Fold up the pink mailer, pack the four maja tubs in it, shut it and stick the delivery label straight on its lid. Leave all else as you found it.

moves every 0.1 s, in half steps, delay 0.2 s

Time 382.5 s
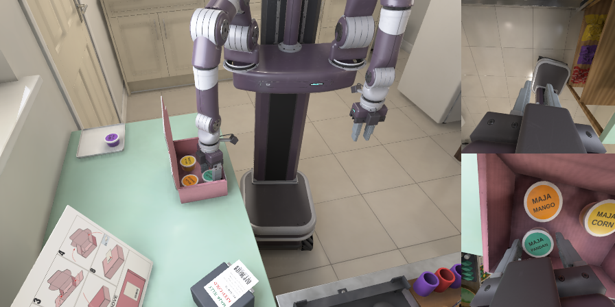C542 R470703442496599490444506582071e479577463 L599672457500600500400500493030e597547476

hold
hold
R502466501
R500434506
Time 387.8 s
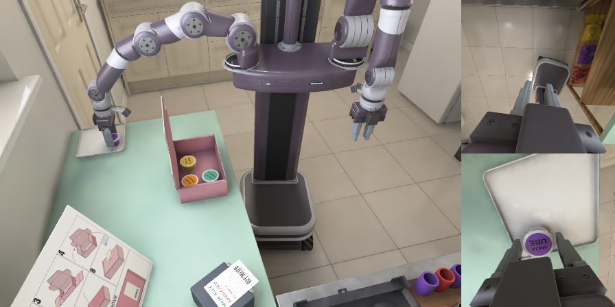C542 R367703497494600499486500599059e424601504 L599672458500600500400500493030e598547476

hold
R502496501500500500495
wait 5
R504496499
hold
hold
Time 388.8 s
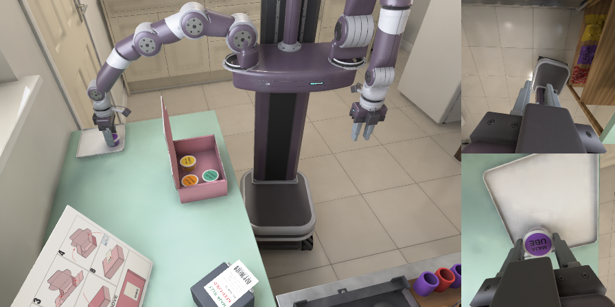C542 R367703497494600499486500599059e424601504 L599672458500600500400500493030e598547476

hold
R502464501
R508434503
R537432510500502500500
R568448519501504498500
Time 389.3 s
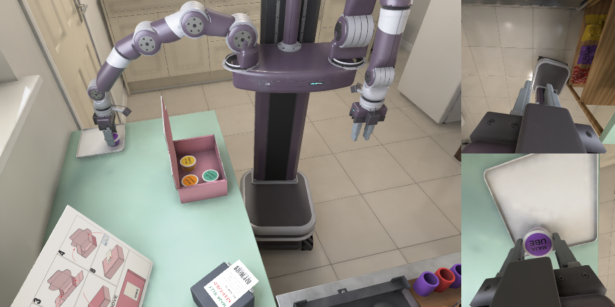C542 R367698497493600499486500599059e425594504 L599672458501600500400501493030e598547476

R588460526501508496500
R600466530499512496500
R603470531500514494500
R606470530500514494500
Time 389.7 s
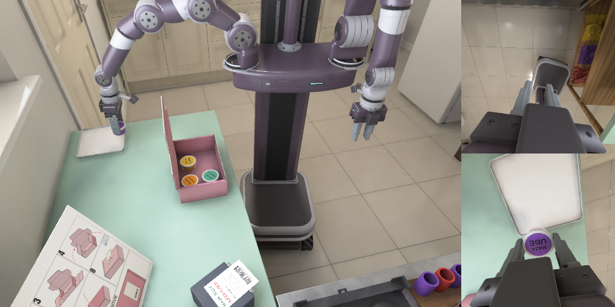C542 R381688501493600499491500600059e433576507 L599672458501600500400501493030e598547476

R604470529500514494500
R604470529500516494500
R605470527500516494500
R606470524500516494500
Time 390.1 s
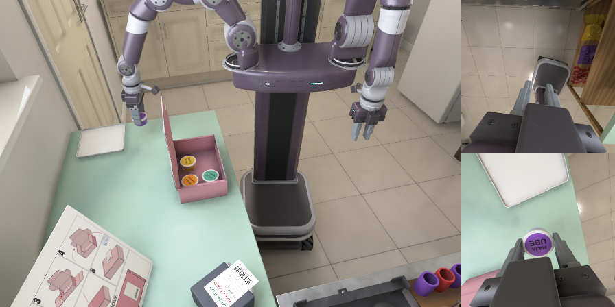C542 R403682507496600500501501600059e443562510 L599672458501600500400501493030e597547476

R608470518500514494500
R607472507501510496500
R602474486501500496500
R597478464501490496500
